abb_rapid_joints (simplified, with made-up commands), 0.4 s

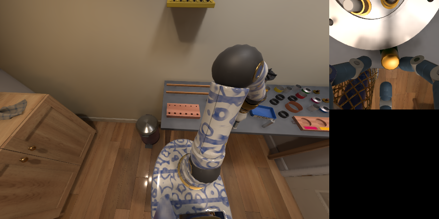R joints -3 24 -58 125 29 45 51, 306 -262 62, 0 0 -100, -58 -81 0, 40, tips 0 -27 146, 24 17 147, -22 16 146. Torso joints 537. Base. Camera 11 147 671, 56 -3 -83, -5 -100 0
MoveAbsJ [-2.7,24.4,-57.6,124.9,29.5,45.3,51.4], v10, fine, tool0;
g_MoveTo 39.7;
Set_thumb [0.0,-27.5,146.3];
Set_index [23.9,16.9,146.8];
Set_middle [-21.7,15.7,146.3];
Set_torso [536.9];
Set_base [0.0,0.0,0.0];

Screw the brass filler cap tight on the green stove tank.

MoveAbsJ [-8.1,19.3,-60.8,119.8,21.4,52.3,52.5], v150, fine, tool0;
g_MoveTo 36.2;
Set_thumb [0.0,-25.5,146.3];
Set_index [22.9,12.8,147.0];
Set_middle [-22.0,14.4,147.2];
Set_base [-0.1,0.2,0.0];
